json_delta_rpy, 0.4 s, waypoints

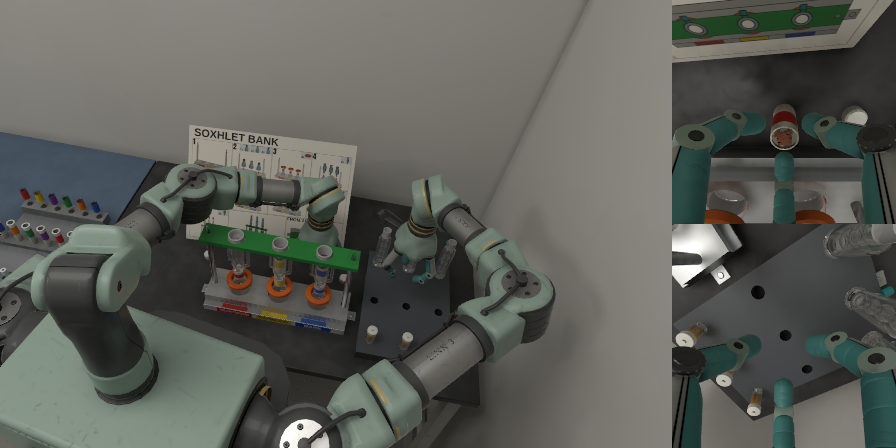R 556 -279 150, 0 1 -100, 64 -77 0, 44, tips 0 -30 146, 26 15 146, -26 15 146. L 570 -62 52, 0 0 -100, 64 -77 0, 37, tips 0 26 146, 23 -13 146, -23 -13 146. Base. Camera -136 -253 1008, 66 14 -74, 32 -94 10

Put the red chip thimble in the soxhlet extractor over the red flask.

{"right": {"position": {"x": -0.2, "y": 0.0, "z": 0.2}, "rotation": {"roll": -0.1, "pitch": 0.0, "yaw": 0.0}, "thumb": {"thumb_x": 0.0, "thumb_y": -0.1, "thumb_z": 0.0}, "index": {"index_x": -0.7, "index_y": 0.1, "index_z": -0.1}, "middle": {"middle_x": -0.1, "middle_y": 0.0, "middle_z": -0.1}}, "left": {"position": {"x": 0.2, "y": 0.0, "z": -2.4}, "rotation": {"roll": 0.0, "pitch": -0.1, "yaw": 0.0}, "grip": 0.14, "thumb": {"thumb_x": 0.0, "thumb_y": -11.0, "thumb_z": 0.0}, "index": {"index_x": -10.0, "index_y": 6.0, "index_z": 0.0}, "middle": {"middle_x": 10.0, "middle_y": 5.0, "middle_z": 0.0}}, "base": {"forward": 0.0, "left": 0.1, "turn_left": 0.0}}
